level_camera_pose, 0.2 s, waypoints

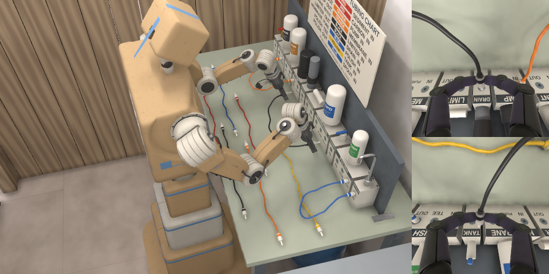R 323 1330 1130, 39 91 12, -21 -4 98, 9, tips 0 -14 129, 0 12 130. L 253 1337 1426, 40 91 8, -20 0 98, 9, tips 0 13 129, 0 -12 130. Base. Camera 1428, -5 74 67, 100 7 0
R581832532539591512479496598009t500500500i500500500 L563834606540591508480500598009t500500500i500500500 B500500500

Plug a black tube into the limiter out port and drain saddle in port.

R581832532539591512479496598000t500505496i500491495 L570838608540591508480500598000t500495497i500510494
